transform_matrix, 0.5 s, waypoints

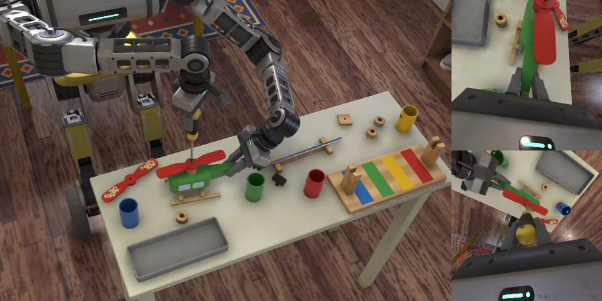R 425 126 290, 0 0 -100, 66 -75 0, 33. L 437 230 64, -7 -64 -77, -99 11 0, 21. Base. Camera 1232 -174 1308, -55 27 -79, 36 93 7
right matrix: 0.749 0.663 -0.001 0.425 0.663 -0.749 -0.004 0.126 -0.003 0.003 -1.000 0.290; gripper: 0.033
left matrix: -0.086 -0.994 -0.075 0.437 -0.764 0.113 -0.636 0.230 0.640 0.003 -0.768 0.064; gripper: 0.021
base: 0.000 0.000 0.000

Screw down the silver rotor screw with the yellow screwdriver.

right matrix: 0.948 -0.318 -0.003 0.425 -0.318 -0.948 0.000 0.126 -0.003 0.001 -1.000 0.288; gripper: 0.023
left matrix: -0.086 -0.994 -0.074 0.437 -0.763 0.113 -0.636 0.229 0.641 0.002 -0.768 0.065; gripper: 0.000
